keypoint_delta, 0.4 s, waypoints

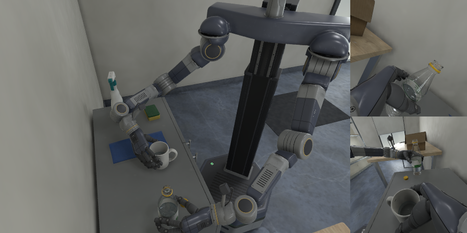R -75 743 658, 69 72 5, 7 0 -100, 96, tips 15 -12 123, 21 106 124, 4 106 125, -13 107 122, -28 104 102. L -27 708 385, -78 29 56, 58 0 81, 82, tips 15 0 126, 21 -97 127, 4 -99 125, -12 -101 122, -28 -100 104. Camera 811, -1 64 77, 100 1 0

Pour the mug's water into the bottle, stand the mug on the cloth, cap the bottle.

R502502500500501501500501501t500504501m500496500r500496500l500497502 L498501501503501504498501496t500501498i500496498m500504500r500504500l501516505
